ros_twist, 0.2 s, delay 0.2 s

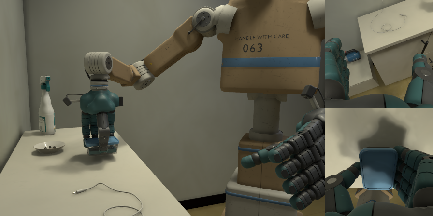R 420 -489 54, 1 1 -100, -70 -71 -1, 64, tips 0 -48 180, 43 42 183, 14 42 183, -14 42 183, -43 42 183. L 582 52 106, 51 -76 -40, -86 -47 -19, 156, tips 0 97 180, 43 -93 184, 14 -93 184, -14 -93 184, -43 -93 184. Camera 1162 86 302, -90 -42 -14, -42 91 0

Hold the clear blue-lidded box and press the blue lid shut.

right_twist: {linear: {x: 0.133, y: 0.198, z: 0.008}, angular: {x: 0.00, y: 0.00, z: 0.00}}
right_gripper: {position: 0.049}
right_thumb: {thumb_x: 0.000, thumb_y: 0.000, thumb_z: 0.000}
right_index: {index_x: 0.000, index_y: 0.000, index_z: 0.000}
right_middle: {middle_x: 0.000, middle_y: 0.000, middle_z: 0.000}
right_ring: {ring_x: 0.000, ring_y: 0.000, ring_z: 0.000}
right_little: {little_x: 0.000, little_y: 0.000, little_z: 0.000}
left_twist: {linear: {x: 0.000, y: 0.000, z: 0.000}, angular: {x: 0.00, y: 0.00, z: 0.00}}
left_gripper: {position: 0.156}
left_thumb: {thumb_x: 0.000, thumb_y: 0.000, thumb_z: 0.000}
left_index: {index_x: 0.000, index_y: 0.000, index_z: 0.000}
left_middle: {middle_x: 0.000, middle_y: 0.000, middle_z: 0.000}
left_ring: {ring_x: 0.000, ring_y: 0.000, ring_z: 0.000}
left_little: {little_x: 0.000, little_y: 0.000, little_z: 0.000}
